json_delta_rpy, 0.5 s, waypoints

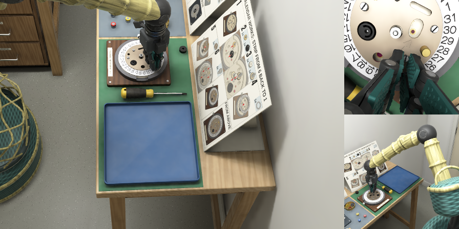R 743 -297 55, -1 -2 -100, 96 29 -1, 8. Camera 476 -1299 1396, 18 50 -85, 97 -23 7

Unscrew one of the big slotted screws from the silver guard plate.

{"arm": {"position": {"x": 9.7, "y": 6.9, "z": -1.4}, "rotation": {"roll": 0.4, "pitch": -0.4, "yaw": 41.8}, "grip": 0.16}}
